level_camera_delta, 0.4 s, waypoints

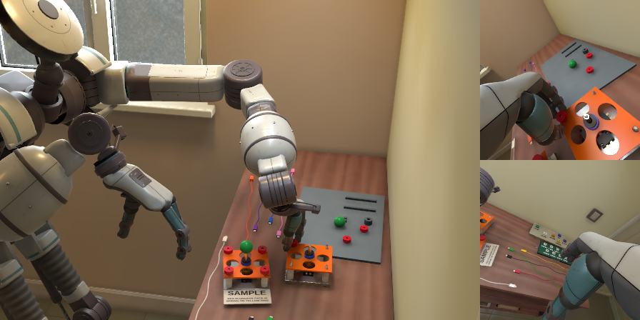R -171 740 1108, 0 100 0, 92 0 -40, 119, tips 21 -14 152, 30 130 154, 6 130 155. L 151 989 1477, 0 100 2, -28 1 -96, 21, tips 13 -37 152, 34 -80 154, 9 -77 153. Base. Camera 1059, 0 45 89, 100 -1 0

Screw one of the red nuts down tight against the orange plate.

R501500500 L504498501499524500499t508500501i500499500m500502501 B500500500
